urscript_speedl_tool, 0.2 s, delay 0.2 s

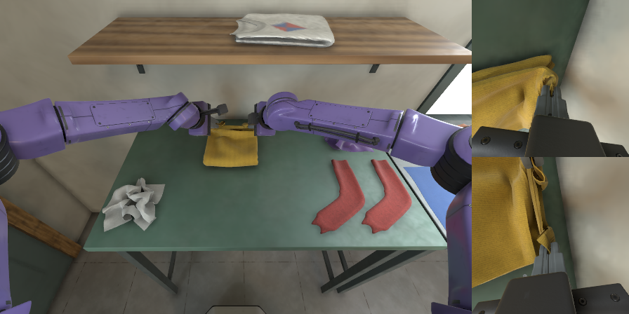R 58 445 551, -27 71 65, 1 -68 74, 4. L -76 445 552, 32 70 64, 1 -67 74, 3. Base. Head 0 48. Camera 514, 0 74 67, 100 0 0

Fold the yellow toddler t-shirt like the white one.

speedl(in_tool([0.031, -0.027, -0.116, -0.02, 0.00, -0.01]), a=5) # right
rq_move(255) # right
speedl(in_tool([-0.038, -0.029, -0.117, 0.00, 0.00, 0.00]), a=5) # left
rq_move(255) # left
set_base([0.000, 0.000, 0.00])
set_head([0.00, 0.00])
